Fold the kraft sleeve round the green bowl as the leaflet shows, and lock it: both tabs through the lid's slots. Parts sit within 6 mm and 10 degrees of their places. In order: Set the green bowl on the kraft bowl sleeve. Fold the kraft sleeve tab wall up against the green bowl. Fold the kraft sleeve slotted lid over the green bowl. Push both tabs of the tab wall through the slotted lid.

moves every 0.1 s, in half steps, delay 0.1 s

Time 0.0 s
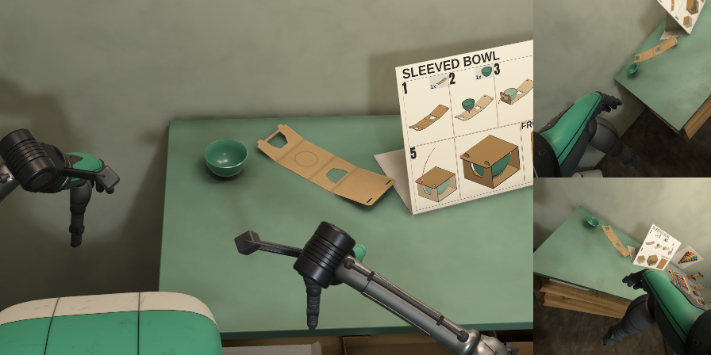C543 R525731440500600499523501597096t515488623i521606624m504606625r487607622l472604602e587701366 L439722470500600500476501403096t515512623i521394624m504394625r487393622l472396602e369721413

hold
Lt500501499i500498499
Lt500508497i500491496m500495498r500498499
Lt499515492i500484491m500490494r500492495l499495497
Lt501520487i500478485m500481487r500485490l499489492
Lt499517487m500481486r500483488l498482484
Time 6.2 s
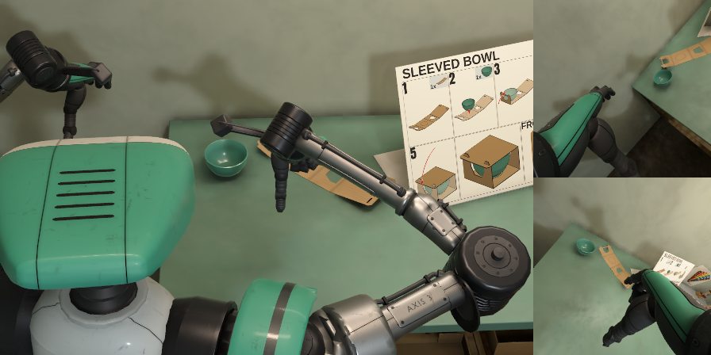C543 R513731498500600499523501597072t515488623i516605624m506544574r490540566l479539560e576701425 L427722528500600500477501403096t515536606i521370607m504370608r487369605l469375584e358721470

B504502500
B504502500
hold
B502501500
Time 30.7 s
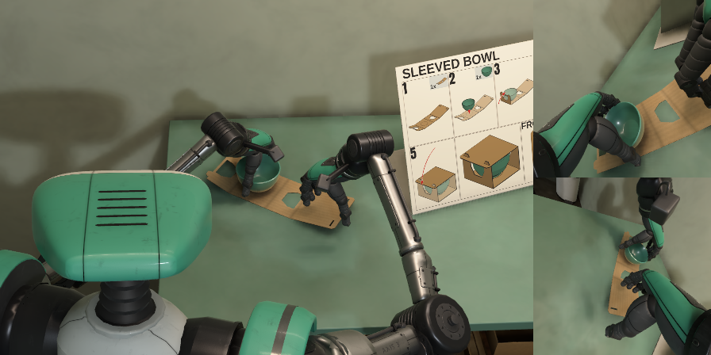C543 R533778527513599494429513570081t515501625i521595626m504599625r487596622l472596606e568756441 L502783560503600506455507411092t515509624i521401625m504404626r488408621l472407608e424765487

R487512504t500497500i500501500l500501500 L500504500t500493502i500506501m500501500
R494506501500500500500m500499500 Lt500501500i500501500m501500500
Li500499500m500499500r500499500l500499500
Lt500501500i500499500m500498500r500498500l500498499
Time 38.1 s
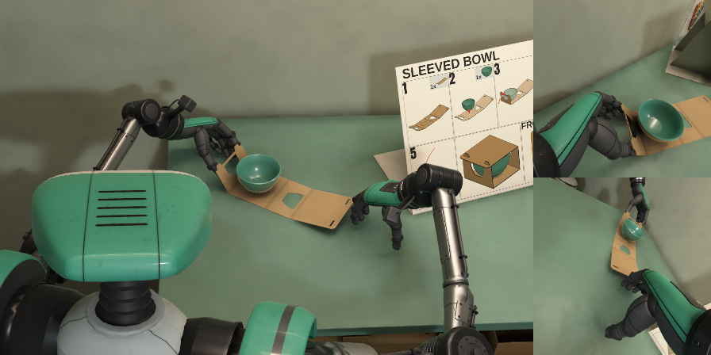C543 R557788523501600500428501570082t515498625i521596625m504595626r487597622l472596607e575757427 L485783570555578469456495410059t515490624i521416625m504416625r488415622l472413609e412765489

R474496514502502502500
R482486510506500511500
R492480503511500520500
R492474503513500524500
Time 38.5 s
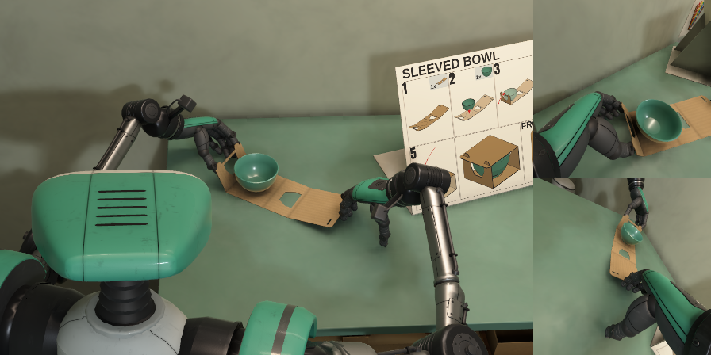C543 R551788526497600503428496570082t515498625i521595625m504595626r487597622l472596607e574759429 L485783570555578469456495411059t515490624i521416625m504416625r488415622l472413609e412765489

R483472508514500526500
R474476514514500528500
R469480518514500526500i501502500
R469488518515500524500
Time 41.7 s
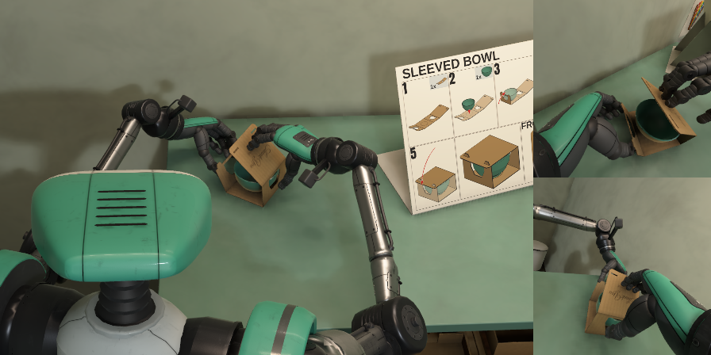C543 R504772552454585525440449561083t515498625i521596626m504596626r487597622l472596607e555766448 L485783570555578469456495410059t515490624i521416625m504416625r488415622l472413609e412765489

R493514503503500505500
R496508501
R498504502502500502500m500500499
hold
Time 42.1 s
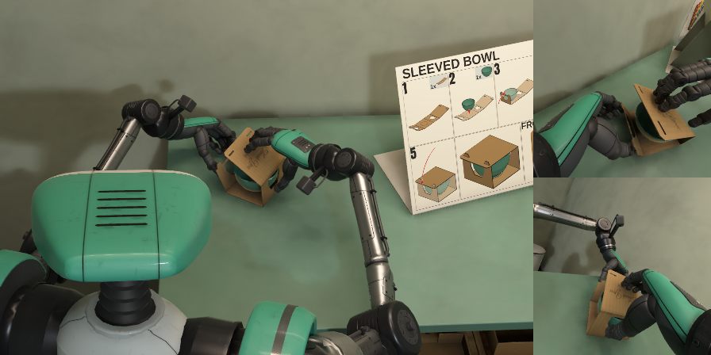C543 R503775553452583527441446561083t515498625i521596626m504596626r487597622l472596607e553769448 L485783570555578469456495410059t515490624i521416625m504416625r488415622l472413609e412765489

hold
hold
R498510500498500498500 L498500500498498498500
R496522501 L494502501497496495500
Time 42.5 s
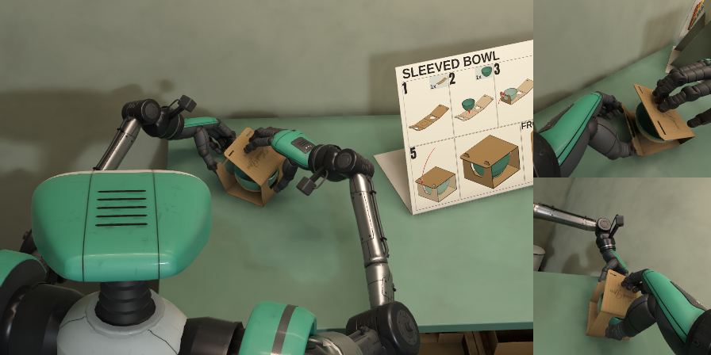C543 R502775553451583527442446560083t515498625i521596626m504596625r487597622l472596607e552769448 L485783570555578469456495410059t515490624i521416625m504416625r488415622l472413609e412765489

R493528503 L492502503497498493500
R493528503m500500501 L493502503497498493500
R496526501498500498500
R498522500
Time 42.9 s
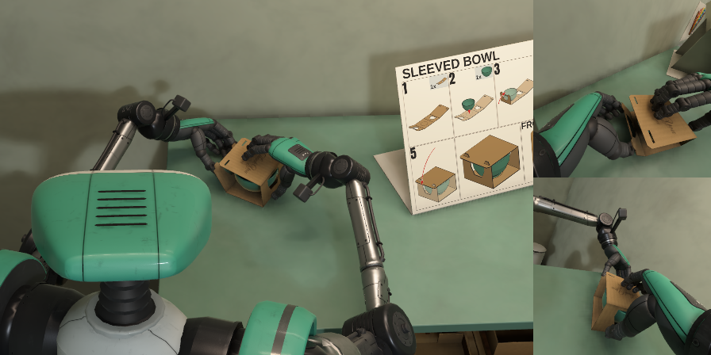C543 R501782554452584526441447561083t515498625i521596626m504597625r487597622l472596607e551771448 L484784570559574468457494410059t515490624i521416625m504416625r488415622l472413609e411766489

R498510500
R498502500502500502500m500499500
R498496500506498511500 L502498498
R500494500511498522500m500499500 L505498497
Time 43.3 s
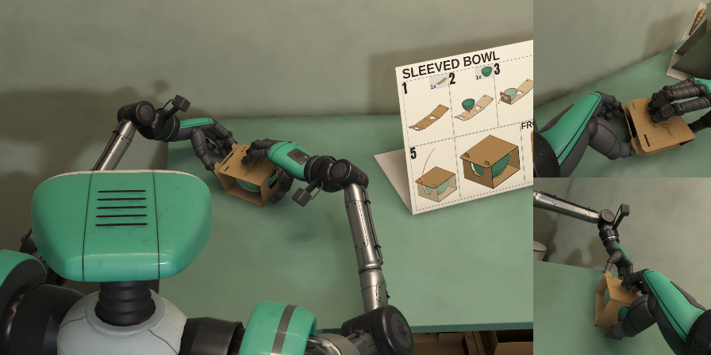C543 R501783554451583527442446560083t515498625i521596626m504596625r487597622l472596607e550771447 L484784570559574468457494410059t515490624i521416625m504416625r488415622l472413609e411766489

R500494500511500522500m500499500 L509500495
R500498500508502515500m500499500 L511500494
R500498500505500507500 L513498492
R500498500502500502500 L511500494
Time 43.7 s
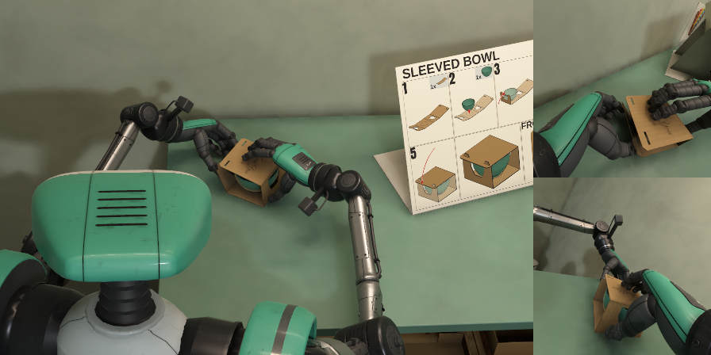C543 R501782554440573532450434556084t515497624i521596626m504596625r487597622l472596607e547775445 L486784569559574468457494410059t515490624i521416625m504416625r488415622l472413609e412767488

L509500495t500500501
hold
Rt500502500 L502500498
hold
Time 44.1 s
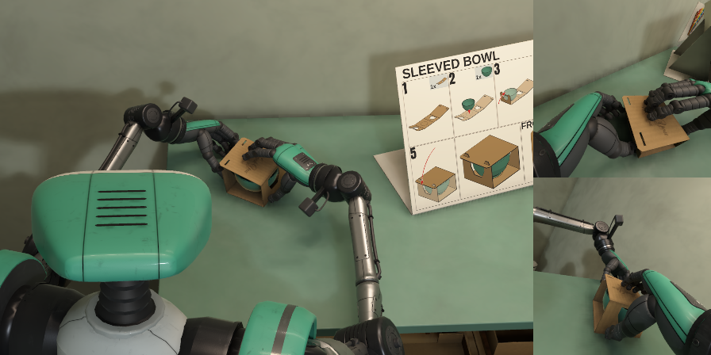C543 R501782554440573533450434556084t515497624i521596626m504596625r487597622l472596607e547776445 L487784568559574468457494410059t515490625i521416625m504416625r488415622l472413609e412767488

Lt501499499i500502500
Lt501494499i500504500m500502500
Rt500502500 Lt501490499i500506500m500503500
Rt500503500 Li500504500m500502500
Ri500499500r500498500l500499500 Lt500498500i500501500
R498498500499500496500t500505501m500499500r500495500l500497501 Lt500503500i500498500m500499500
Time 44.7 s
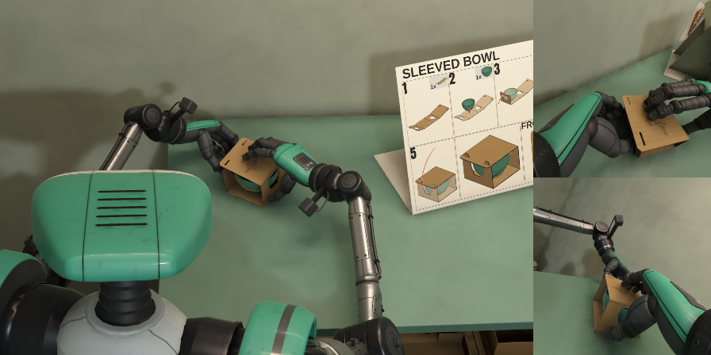C543 R501782554440573533450434556084t515497624i521596626m504596625r487597622l472596607e547776445 L487784568559574468458494410048t515482624i521420625m504419625r488415622l472413609e412767488

R498496500495500491500t500506501 L500500498500498500500t500505500e490500501
R498496502495500491500t500506501i500499500m500498500r500496500l499499500 Lt500505500i500497500m500498500
R498500502
R498504500 L500498500t501506500i500498500
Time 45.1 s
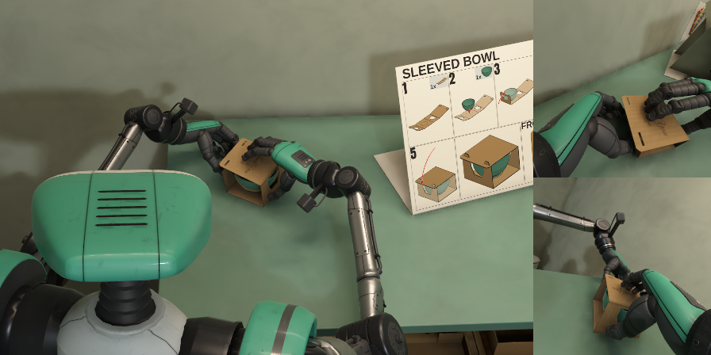C543 R500781554444577531447438557080t515500624i520595626m504595625r487592622l473589609e548774446 L487784568559574468458494409052t514485624i521419625m504418625r488415622l472413609e411767488

R498504500t500504500r500498500 Lt501506500m500499500
R500504500r500500499 Lt501506500
hold
Rt500501500r500499500 L502500498t502503501
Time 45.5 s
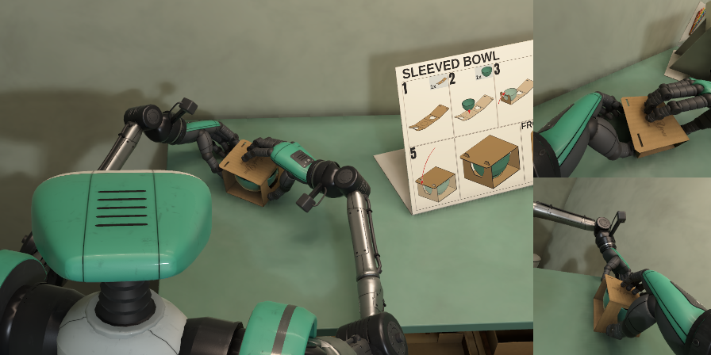C543 R501782554444577531446438557078t515501624i520594626m504595625r487592621l473588609e548774446 L487784568559574468458494409059t514491624i521417625m504416625r488415622l472413609e411767488

R498502500i500501500 L504500499e494498501
Rm500499500 L505500497
L505500497t503500500
Rt501500500 L505500497
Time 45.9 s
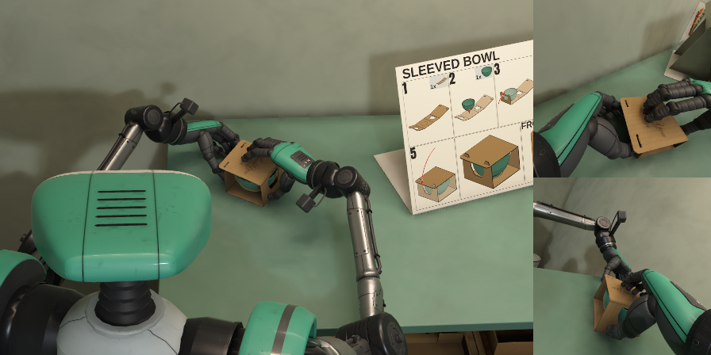C543 R500782554444577531446438558079t515501624i520595626m504594625r488591621l473588609e548774446 L487784568559574468458494409061t514492625i520417625m504416625r488415622l472413609e410767488

L507500497
Lt503499500
Li501499500
Lt504498500
hold
Lt504498500
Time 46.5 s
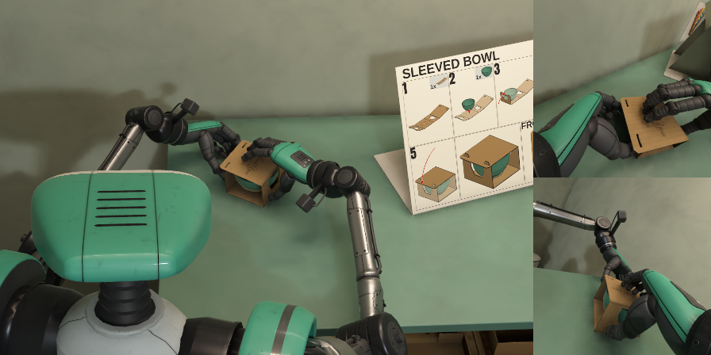C543 R500782554444577531446438558080t515500624i520595626m504594625r487591621l473588609e548774446 L488784568559574468458494409061t514492624i521416625m504416625r488415622l472413609e410767488

Lt504497500i501500500
Lt505497500
hold
L504498499
L507498497
R500502500501500504500 L508498497t505497500
hold
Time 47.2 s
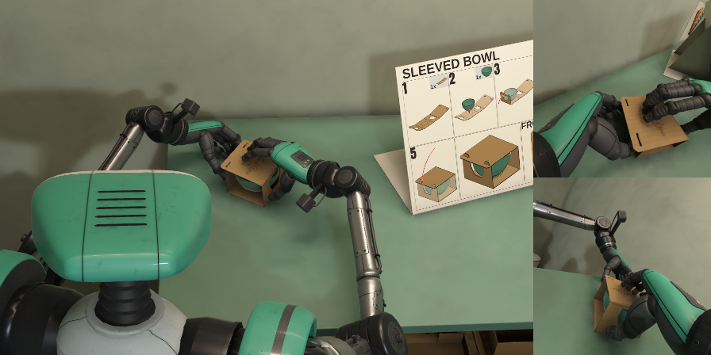C543 R501782554444577531446438557081t514499624i520595626m504594625r487591621l473588609e548774446 L488784568559574468458494409060t514491624i521416625m504416625r488415622l472413609e410767488

L505498497500500500500i500501500
R498504500 Lt506497501
L504500499t506497501
hold
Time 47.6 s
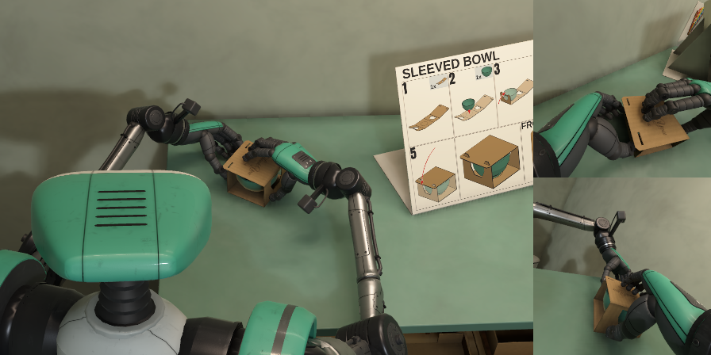C543 R501782554443576531447437557081t514499624i520595626m504594625r487591621l473588609e548774446 L488784567558575468458494410059t514490624i521416625m504416625r488415622l472413609e411767488

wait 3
L507500497t507497500
hold
R496502499
Lt507498500i499500500
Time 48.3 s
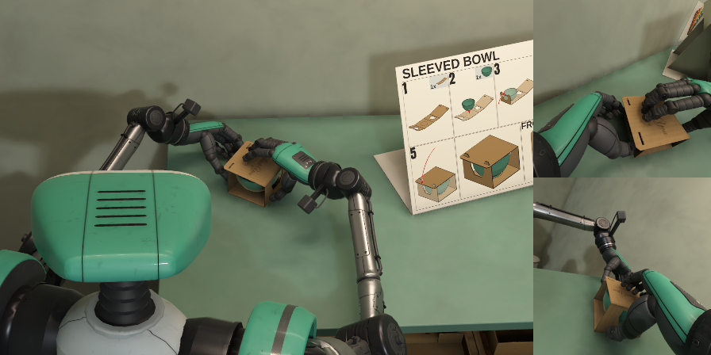C543 R501782554443576531447437557081t514499624i520595626m504594625r487591621l473588609e548775446 L489784567558575468458494410059t514490625i521416625m504416625r488415622l472413609e411767488

Rt501502501
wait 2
Rt501505501
R498502500500500500500t501507501i500499500m500499500r500499500
R496500501497500493500
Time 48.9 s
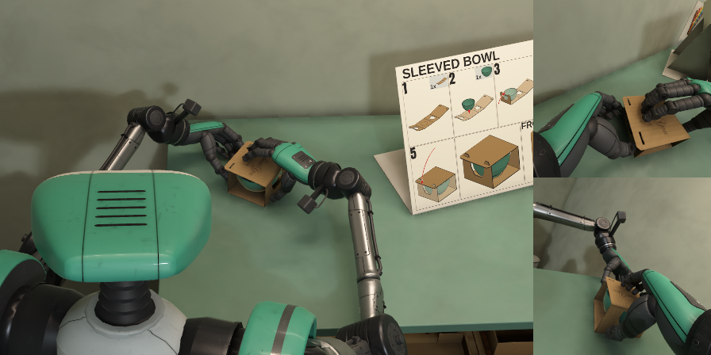C543 R501782554443576531447437557082t514498624i520595626m504594625r487591621l473588609e548775446 L489784567558575468458494410059t515490625i521416625m504416625r488415622l472413609e411767488

R493498503494500489500 L502498500
R493500503495500491500 L500498500
R496502501497500495500t502506501 L500498500
R496504499 L500500500
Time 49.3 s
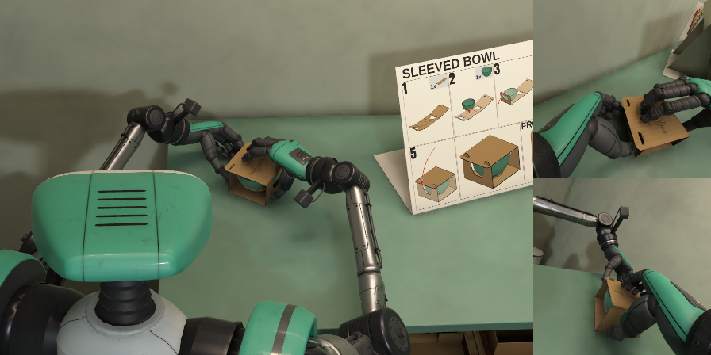C543 R501782555448581529443443559080t513499624i520594626m504594625r487591621l473588609e549772447 L489784567558575468458494410059t516490625i520416625m504416625r488415622l472413609e411767488

R498506500
Lt505499499
Lt504499499
Rt503505500
L502498500500500500500
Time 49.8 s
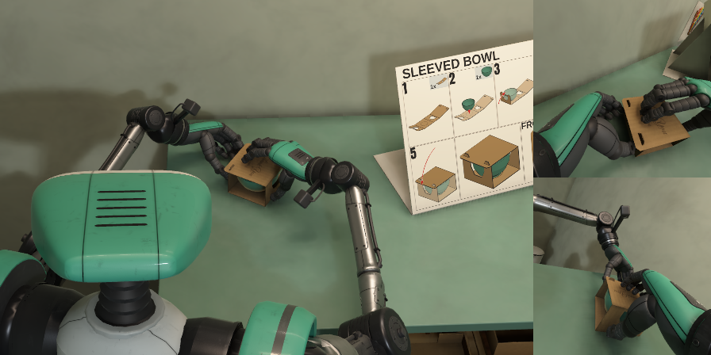C543 R501782555449581528443443559079t513500624i520594626m504594625r488591621l473588609e549772447 L488784568559575468458494410058t517489624i520416625m504416625r488415622l472413609e411767488

hold
Rt502504501 L502498498t503500501
Lt502500501
hold
R500500500500500500500 L500500500
hold
Lt502501500
Lt501501500
hold
Lt500502500
R496502499498500502500 L502500498
R494504499t501504500 L505502497
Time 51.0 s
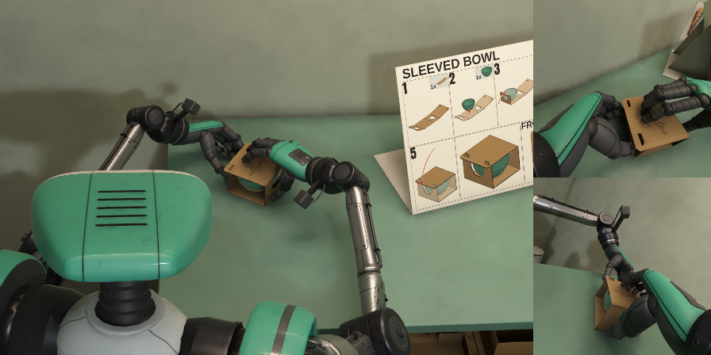C543 R501782555449581529443443559079t514500624i520594626m504594625r488591621l473588609e549772447 L488784568558575468458494410058t516489624i520416625m504416625r488415622l472413609e411766488

R496506501498500502500
L502502498
hold
R496504499
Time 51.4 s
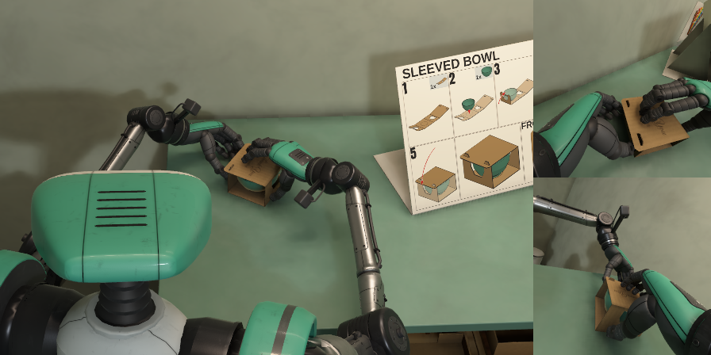C543 R501782555448580528444443559080t513499624i520594626m504594625r488591621l473588609e549772447 L489784567558575468458494410059t515490624i520416625m504416625r488415622l472413609e411766488

Lt502502501i501500500
hold
R498500500t502503501l500502499 L498500500
R503488496t500501500m500499500r500499500l500501500 L485494506t502502500
R509472493498500498500t500499500i500501500m500501500r500501500 L474484514t502507499i500495500m500495500r500495500l501498500
R520456491495500491500t500495500i500503500m500503500r500505500l499505498 L467466517503500505500t500511499i500489500m500489500r500490500l501494498
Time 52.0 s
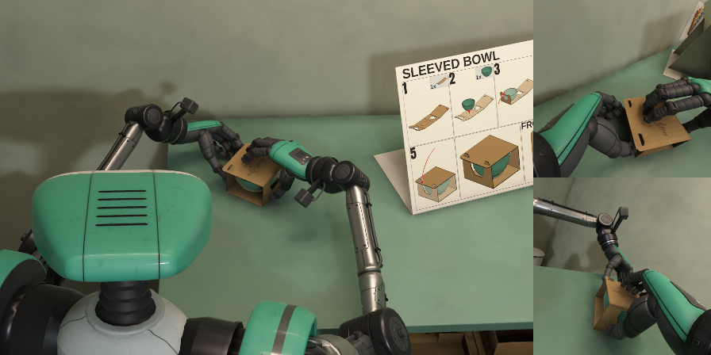C543 R501781554448581528443443560078t514501624i520594626m504594625r488591621l473588610e549772447 L487783568558574468457494410061t516492625i521416625m504416625r488415622l472413609e410766489

R524448487492500487500t501491500i500509499m500509500r500512500l499512495 L472452514507500509500t499511499i500488500m500488500r500488500l500492498
R529448484490500482500t501489499i500510499m500512500r500514500l499515493 L485442506508500515500t499507500l499492497
R531452482490500482500m500509500 L498438500509500520500l500496499
R531456482490500482500t501496499l500507497 L502438498511500522500l500497499
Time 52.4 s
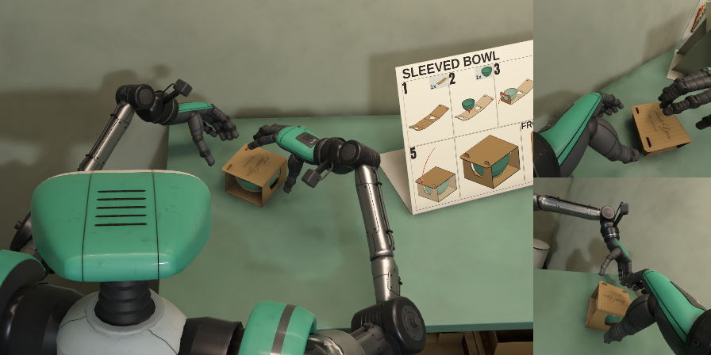C543 R507771551457587523438453563096t514490624i521605625m504604625r487604621l472599605e554766448 L482773571552581472458495409084t515503624i521404625m504404625r487403622l472404607e408761491

R529462484490500482500l499504498 L504444499511500520500
R520470489494500487500 L504458499508500515500
R511482494497500493500 L502474498503500508500
R507490497499500496500 L502486498501500504500
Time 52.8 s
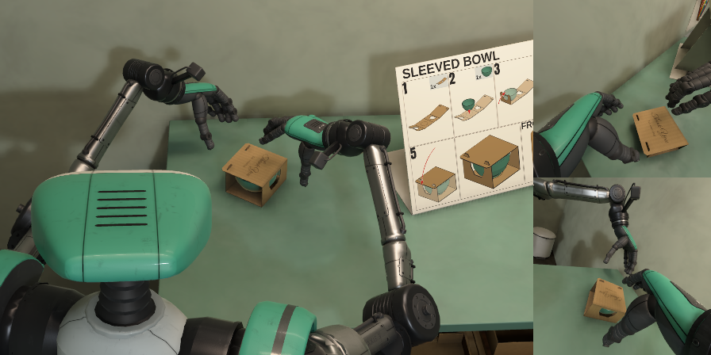C543 R513764548467593518433464565096t515487623i521604625m504606625r487606621l472604602e559759449 L482763571541588477459496409085t515504624i521404625m504403625r487403622l472402606e410754494

R504494499498500498500 L500492500502500502500
hold
hold
hold
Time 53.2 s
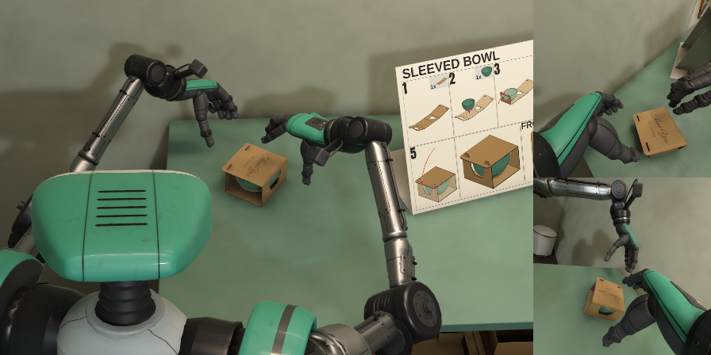C543 R513763548468593517433465566096t515487623i521604625m504606625r487606621l471604602e559758449 L482761571540589478459496409085t515504624i521404625m504403625r487403622l472402606e410753495

hold
hold
hold
hold
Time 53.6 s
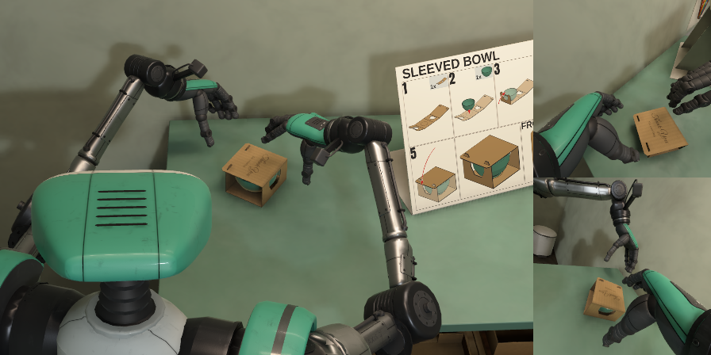C543 R513763548468593517433465566096t515487623i521604625m504606625r487606621l471604602e559758449 L482761571540589478459496409085t515504624i521404625m504403625r487403622l472402606e410753495

hold
hold
hold
hold
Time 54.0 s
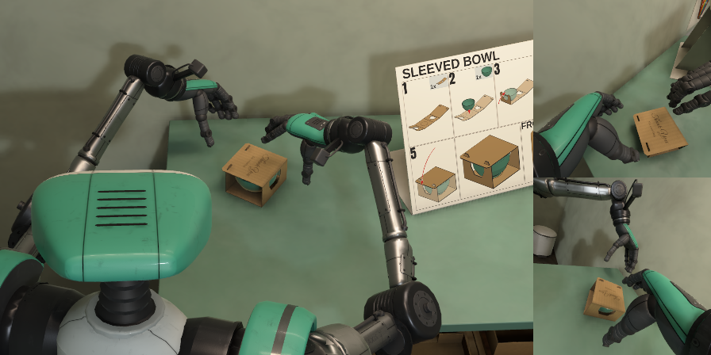C543 R513763548468593517433465566096t515487623i521604625m504606625r487606621l471604602e559758449 L482761571540589478459496409085t515504624i521404625m504403625r487403622l472402606e410753495

done
